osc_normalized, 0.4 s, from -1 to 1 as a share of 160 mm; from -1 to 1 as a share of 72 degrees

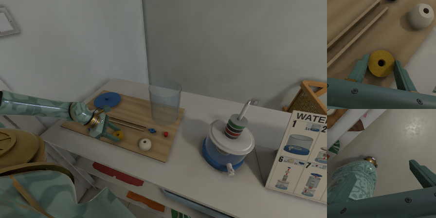R 296 -386 736, 0 0 -100, -13 -99 0, 110. L 336 468 808, 40 -39 -83, -70 -72 0, 50. Base. Head 36 42. Camera 150 49 1338, 60 44 -67, 59 -81 0

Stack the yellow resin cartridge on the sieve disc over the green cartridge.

[0.000, 0.000, 0.000, 0.000, 0.000, 0.000, -1.00, 0.001, -0.009, 0.014, 0.000, 0.000, 0.000, 0.28, 0.000, 0.000, 0.000, 0.000, 0.000]
